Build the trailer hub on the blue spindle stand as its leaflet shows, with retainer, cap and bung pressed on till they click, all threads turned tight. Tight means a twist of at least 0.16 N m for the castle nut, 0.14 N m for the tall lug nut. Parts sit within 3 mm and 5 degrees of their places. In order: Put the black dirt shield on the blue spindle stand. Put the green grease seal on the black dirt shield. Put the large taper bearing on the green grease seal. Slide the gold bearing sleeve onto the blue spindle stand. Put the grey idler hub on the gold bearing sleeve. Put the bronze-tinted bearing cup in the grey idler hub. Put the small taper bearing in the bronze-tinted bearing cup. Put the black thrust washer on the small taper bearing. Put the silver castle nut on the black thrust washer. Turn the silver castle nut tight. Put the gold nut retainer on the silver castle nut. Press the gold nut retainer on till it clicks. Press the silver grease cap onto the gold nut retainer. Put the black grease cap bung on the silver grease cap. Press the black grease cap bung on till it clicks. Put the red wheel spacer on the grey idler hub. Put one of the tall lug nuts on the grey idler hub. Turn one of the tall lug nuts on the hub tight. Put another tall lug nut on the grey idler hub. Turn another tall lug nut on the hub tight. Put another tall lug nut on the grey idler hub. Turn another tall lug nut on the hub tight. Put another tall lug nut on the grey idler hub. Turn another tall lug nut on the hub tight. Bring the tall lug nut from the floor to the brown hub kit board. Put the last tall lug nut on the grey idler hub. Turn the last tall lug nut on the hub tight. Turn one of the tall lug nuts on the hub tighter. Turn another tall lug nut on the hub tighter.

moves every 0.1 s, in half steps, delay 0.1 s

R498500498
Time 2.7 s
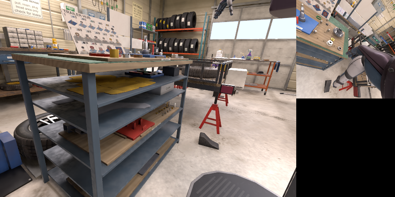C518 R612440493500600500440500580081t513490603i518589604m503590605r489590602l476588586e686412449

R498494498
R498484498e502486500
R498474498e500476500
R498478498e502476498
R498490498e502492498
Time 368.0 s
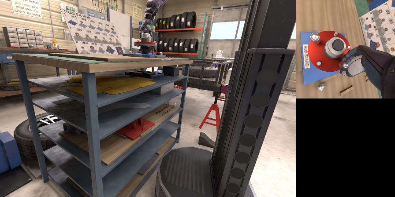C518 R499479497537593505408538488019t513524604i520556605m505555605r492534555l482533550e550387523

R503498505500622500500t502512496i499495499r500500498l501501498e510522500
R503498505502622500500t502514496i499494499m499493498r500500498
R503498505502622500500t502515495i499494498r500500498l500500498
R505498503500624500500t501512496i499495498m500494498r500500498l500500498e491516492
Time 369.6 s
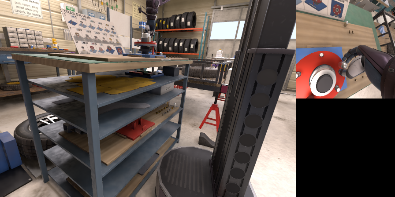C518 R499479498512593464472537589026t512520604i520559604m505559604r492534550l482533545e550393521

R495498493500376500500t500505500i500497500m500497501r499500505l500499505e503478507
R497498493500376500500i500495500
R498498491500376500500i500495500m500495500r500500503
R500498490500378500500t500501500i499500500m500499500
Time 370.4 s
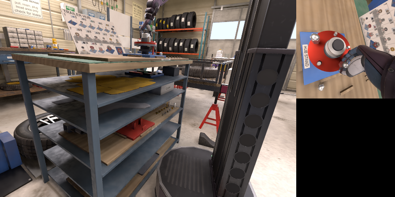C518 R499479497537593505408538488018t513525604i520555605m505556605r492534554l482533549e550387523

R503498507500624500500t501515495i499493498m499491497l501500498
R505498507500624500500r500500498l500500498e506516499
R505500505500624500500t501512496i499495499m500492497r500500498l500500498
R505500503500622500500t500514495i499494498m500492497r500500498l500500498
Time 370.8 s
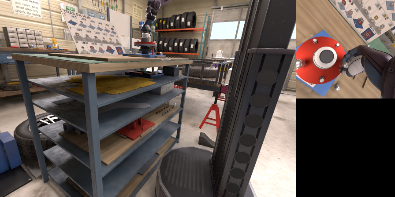C518 R499479497531593478424538553016t513526604i520554605m505555605r492533552l483533547e552391523

R507498504500622498500t500515495r500500498e486510491
R508498502500624498500t500510497i499497499m500495498r500501498l500501498e484506490
R508498500500622498500t500507498i499498500m500496499l500500499e482510488
R511498498500624500500t500502499i500499500m500499500r500500501l500500501e478506487
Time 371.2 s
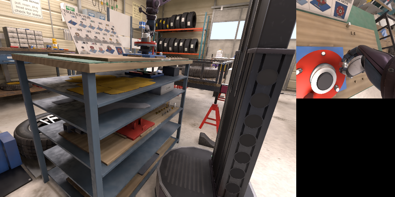C518 R499479498506593463485538591016t513525604i520553604m505555605r492533549l482533544e550394521

R509498498500614500500t501499500i500501500m500502500e472490488
R507498497500574500500t501498500i500503500m500504500e477484493
Rt501497500i500505500m500506500
R502498498500506500500t500498500m500504500
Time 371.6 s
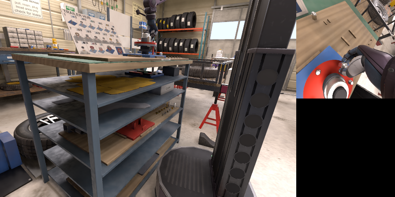C518 R499479498481593468548538579021t513522604i520555605m505556605r492533550l482533545e546393519

Ri500502500
Rt500498500
R497500497500472500500
R495500497500428500500t500499500
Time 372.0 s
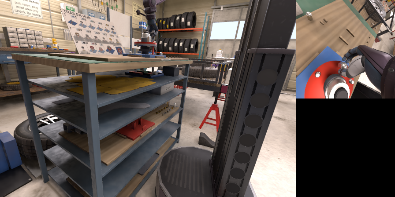C518 R500479498480593468550538578027t513520604i520559605m505560605r492533550l482533545e546393519

R494500499502394500500t500499500i500501500r500500502l500500501e507484508
R494498499502380500500t500499500i500502500m500501500l501499502
R495498497500376500500
R495498495500376500500t500499500r500500502l500500501e507482508
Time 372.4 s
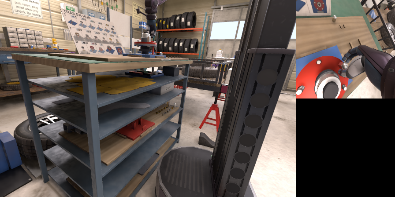C518 R499479498500593463500537593029t513519604i520560605m505560605r492533552l482533546e547391520

R495500495500376500500l500500501
R495498493500378500500t500501500r500500503l500501503e512488509
R497498493500378500500t500504500i500497500m500496500
R498498491500376500500e513498507
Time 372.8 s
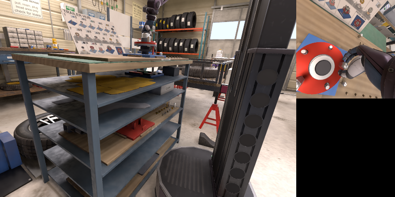C518 R499479498527593474433538564030t513518604i520561605m505561605r492533554l482532548e548388522

R500498492500376500500t500504500i500497500e503496503
R500500490500378500500t500503500i500497500m500496500e502504500
R499498494500432500500t500503500i500497500e506506501
R500500500500520500500i500497500
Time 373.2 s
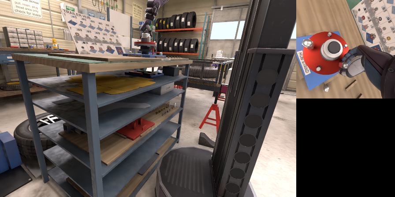C518 R499479497538593502408538496021t513523604i520557605m505557605r492533555l482533550e549387522

R501500504500590500500t500504499i499500500
R503500505502618500500t500510497i499498499m500497498r500500498l500500498
R505500505502624500500t501515495i499495498m500494497e508518500
R505498503502624502500t502515495i499494498m500493497r500500497
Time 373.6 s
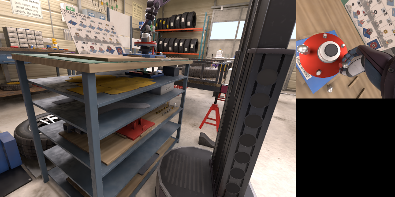C518 R499479498537592489412538527018t512525604i520555605m505555605r492533555l482533550e552390523

R503498503502624502500i499493498m500493498l501500498
R504498501500624500500t504514496r500500498e488512491
R504498501500624500500r500500498l500500498
R504498499500624500500i499494499m500495499
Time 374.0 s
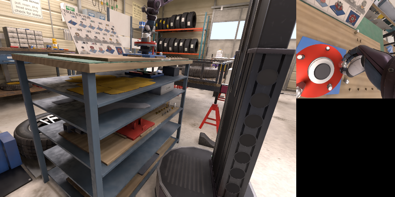C518 R499479498513593465467538587015t512526604i519554604m505553604r492533552l483533547e551394522

R505498497500622500500t501507498i500497499m500498499e478506487
R505498497500622500500t499500500i500501500m500501500r500500501l500500501
R502498498500568498500t500498500i500502500m500503500
R498500500500482498500t501496500i500505500m500505500
